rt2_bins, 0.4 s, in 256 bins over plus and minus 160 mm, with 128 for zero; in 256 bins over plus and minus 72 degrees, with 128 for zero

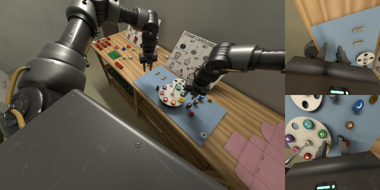R 530 -29 113, 8 2 -100, 19 -98 0, 37. L 580 296 134, 0 0 -100, 70 -71 0, 34. Camera 110 38 597, 47 30 -83, 54 -84 0

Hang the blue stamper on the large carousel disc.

0 178 83 114 130 120 132 158 128 128 128 128 128 128 177
